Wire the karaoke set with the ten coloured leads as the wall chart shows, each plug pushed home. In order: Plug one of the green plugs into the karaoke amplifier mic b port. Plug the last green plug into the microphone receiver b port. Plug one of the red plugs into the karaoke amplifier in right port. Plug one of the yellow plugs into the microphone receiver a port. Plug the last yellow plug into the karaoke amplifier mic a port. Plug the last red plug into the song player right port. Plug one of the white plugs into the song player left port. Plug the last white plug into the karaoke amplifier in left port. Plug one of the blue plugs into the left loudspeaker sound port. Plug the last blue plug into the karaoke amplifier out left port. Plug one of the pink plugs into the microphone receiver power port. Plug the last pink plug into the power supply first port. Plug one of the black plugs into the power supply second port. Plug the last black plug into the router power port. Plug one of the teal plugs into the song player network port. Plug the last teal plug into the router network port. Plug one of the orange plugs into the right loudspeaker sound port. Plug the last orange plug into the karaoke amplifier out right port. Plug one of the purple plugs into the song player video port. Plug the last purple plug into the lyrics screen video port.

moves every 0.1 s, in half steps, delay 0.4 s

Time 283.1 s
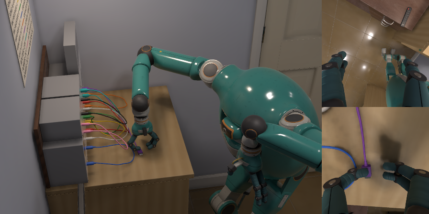C535 R480823626503600496593499537026t500479628i512522630m488522630e483751702 L568761510500600500446500584126t500575645i512426647m488426647e636725489

R476514494t500488510
R474514493499500497500t500489509m500501501
R487508495491500491500t500503501i500493498m500492498
R497502501482502486500t500513494i500485494m500484493
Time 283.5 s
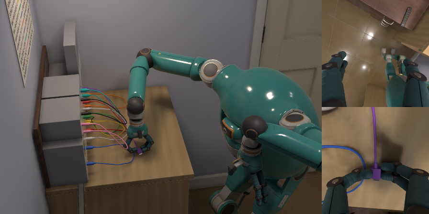C535 R475825624503600495593499537014t500488621i512519629m488518629e482753700 L568761510500600500446500584126t500575645i512426647m488426647e636725489

Rt500520489i500480491m500480489
R504502502496500495500i500482491m500482490
Rt500520488i500482491
R504506502t500521487i500482490m500481490
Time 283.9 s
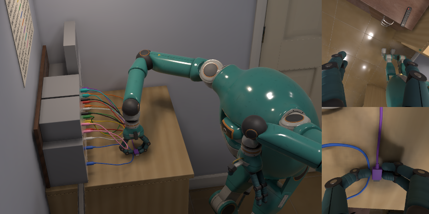C535 R472825623506600493593497537019t500483626i512520629m488519630e481754699 L568761510500600500446500584126t500575645i512426647m488426647e636725489

Ri500481490
Rm500480489
hold
hold
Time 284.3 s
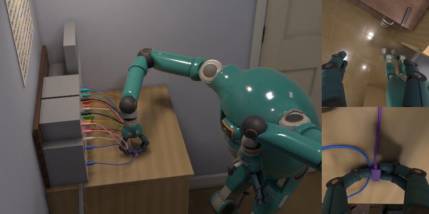C535 R472825623510599488593495537015t500484627i512516629m488516629e483753702 L568761510500600500446500584126t500575645i512426647m488426647e636725489

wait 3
R515500506
R527494510499500497500
R531492510t500522485i500480488m500480488
R527490510
R517476507
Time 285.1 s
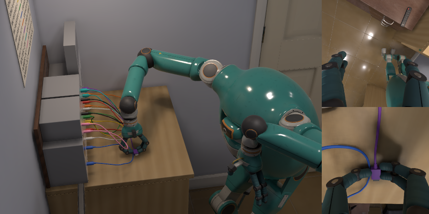C535 R472825623509599488593496537015t500484627i512516630m488516630e483753702 L568761510500600500446500584126t500575645i512426647m488426647e636725489

R508462506500502500500
R513452527500512500500
R524448553501524498500
R526440579501534498500
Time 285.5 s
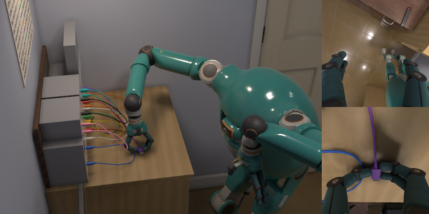C535 R477824625510599487593495537014t500485628i512516630m488516631e484751705 L568761510500600500446500584126t500575645i512426647m488426647e636725489

R521436593500542500500
R508434599500546500500
R496434602501550498500e616402550
R479438600501552498500
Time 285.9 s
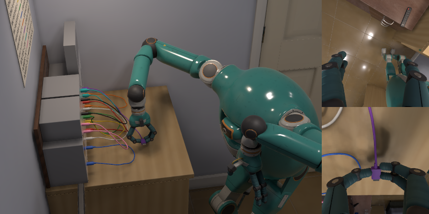C535 R481814632509599487596495528014t500485628i512516630m488516631e489742711 L568761510500600500446500584126t500575645i512426647m488426647e636725489

R466440599501554498500
R450444598501556498500
R438448592501556498500
R427452583500556500500
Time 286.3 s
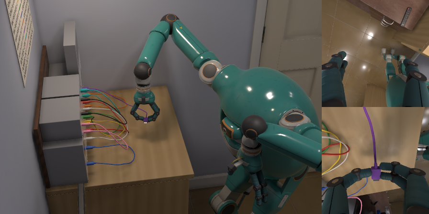C535 R483800652504599485600495494014t500485628i512516630m488516631e512720725 L568761510500600500446500584126t500575645i512426647m488426647e636725489

R421458576500556500500
R412462571503556499500
R406464566501554498500
R401468559500552500500
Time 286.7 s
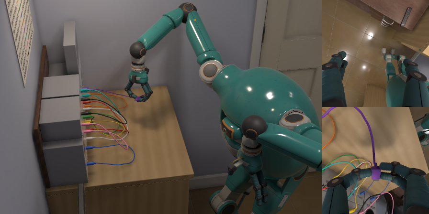C535 R473788673499599484588493453014t500485628i512516630m488516631e528710728 L568761510500600500446500584126t500575645i512426647m488426647e636725489

R399470553502550501500
R395472549502546501500
R397474545500542500500
R406480536500532500500
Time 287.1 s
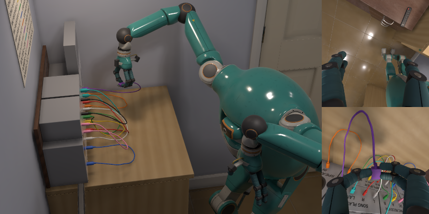C535 R454779688493599485562493422014t500485628i512516630m488516631e525711727 L568761510500600500446500584126t500575645i512426647m488426647e636725489

R419486529502522501500
R439492517
R459494510502502501500
R478496504
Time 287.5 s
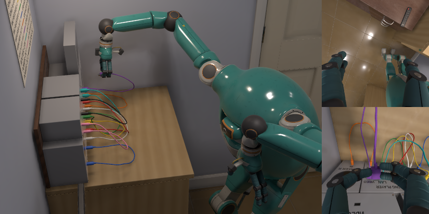C535 R431772698489599489531492405014t500485628i512516630m488516631e509720724 L568761510500600500446500584126t500575645i512426647m488426647e636725489

hold
hold
hold
hold
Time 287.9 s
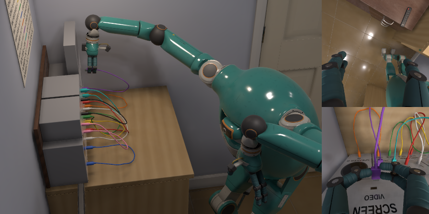C535 R417770703489599490522492403014t500485628i512516630m488516631e496733716 L568761510500600500446500584126t500575645i512426647m488426647e636725489

hold
hold
R497500501
R495498502502502501500
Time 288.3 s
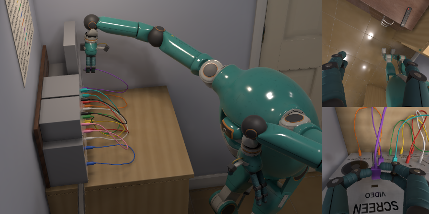C535 R416770703488599490522493403014t500485628i512516630m488516631e495733715 L568761510500600500446500584126t500575645i512426647m488426647e636725489

R493498501504504502500
R491496500504502500500
R491496500504502500500
R489498499
R490500502502502501500
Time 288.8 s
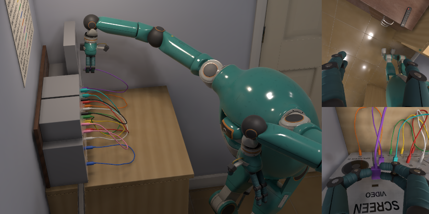C535 R416770703488599491522494403014t500485628i512516630m488516631e494734715 L568761510500600500446500584126t500575645i512426647m488426647e636725489

R489500499502500501500
R490500497
R490500497
R489500499
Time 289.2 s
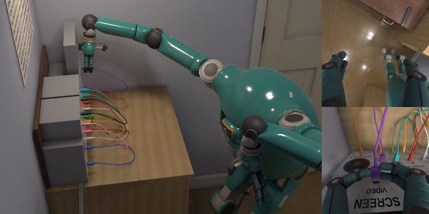C535 R414769703487599494520496402014t500485628i512516630m488516631e492734713 L568761510500600500446500584126t500575645i512426647m488426647e636725489

R488502498
R486502497
R482502495
R480502496500500500500
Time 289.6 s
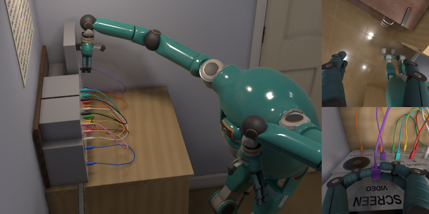C535 R412769703487599494520497402014t500485628i512516630m488516631e490735710 L568761510500600500446500584126t500575645i512426647m488426647e636725489

R481502497
R482504495
R482504495
hold
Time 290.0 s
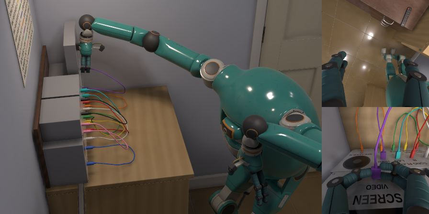C535 R410769703487599495520497402014t500485628i512516630m488516631e488736708 L568761510500600500447500584126t500575645i512426647m488426647e636725489

hold
hold
R486506497t500520486i500481489m500480488
R492506498t500510495i500491496m500490496
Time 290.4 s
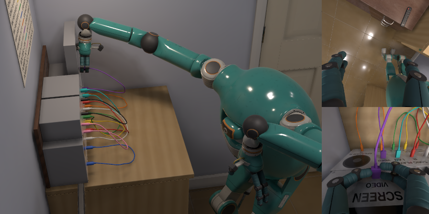C535 R410768703488599495519497402014t500485628i512517630m488516631e486736705 L569761510500600500447500584126t500575645i512426647m488426647e636725489

Rt500499500i500500501m500500501
R492502498t500498500i500502500m500502500
R498488499t500497500i500503500m500503499
R512472499t500500499i500500499m500500499
